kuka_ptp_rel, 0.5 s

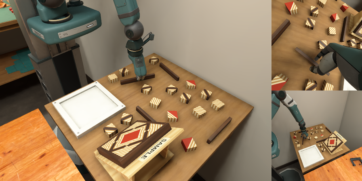R joints -17 40 121 15 46, 434 148 43, -47 31 -82, 73 -39 -56, 14, tips 15 26 124, 16 67 125, 6 43 74. Torso joints 759. Base. Camera 913 -381 575, -51 54 -67, 73 68 0

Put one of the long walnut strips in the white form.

PTP_REL {A1 0.05, A2 3.75, A3 -1.23, A4 -2.50, A5 -0.06}
GRIP(14.3)
